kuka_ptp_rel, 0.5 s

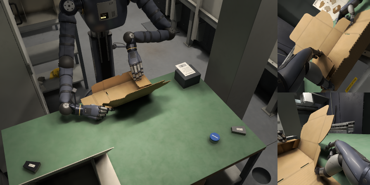R joints 37 20 2 42 95 -82 -50, 610 -220 27, -14 82 -55, 81 41 41, 42, tips 20 11 125, 15 92 125, 6 43 74, -9 40 65, -21 39 59. L joints 45 26 -73 124 4 -91 57, 467 22 78, 26 9 -96, -92 33 -22, 96, tips 15 12 123, 21 -106 124, 5 -106 126, -12 -107 122, -28 -104 102. Torso joints 762. Base. Camera 1567 -479 1150, -63 30 -71, 43 90 0

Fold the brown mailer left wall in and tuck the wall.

R: PTP_REL {A1 0.06, A2 0.02, A3 0.01, A4 -0.12, A5 0.02, A6 -0.04, A7 -0.05}
R: GRIP(64.6)
R: SET_thumb({thumb_x -4.6, thumb_y -12.5, thumb_z -3.0})
L: PTP_REL {A1 0.10, A2 -0.25, A3 0.01, A4 -0.17, A5 0.04, A6 -0.12, A7 -0.05}
L: SET_middle({middle_x -0.1, middle_y -1.0, middle_z -0.3})
